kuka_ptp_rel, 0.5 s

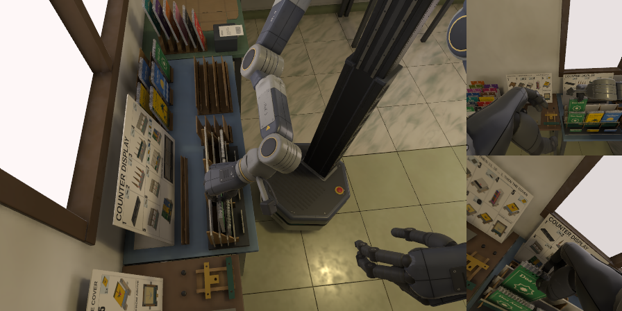R joints -17 55 -41 49 -10 -93 84, 621 0 1058, 8 -8 -99, 76 -64 11, 0, tips 15 35 124, 16 54 126, 6 45 63, -10 43 56, -21 39 54. L joints 59 68 -43 74 94 -91 -3, 531 309 1286, -13 -55 -83, -93 34 -9, 57, tips 15 -11 124, 24 -82 125, 6 -83 125, -10 -40 66, -22 -39 60. Torso joints 769. Base. Camera 768 221 1750, -33 -36 -87, -72 69 -1

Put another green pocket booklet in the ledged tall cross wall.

R: PTP_REL {A1 -2.26, A2 -2.73, A3 -0.09, A4 -9.12, A5 -1.45, A6 9.14, A7 5.13}
L: GRIP(56.6)
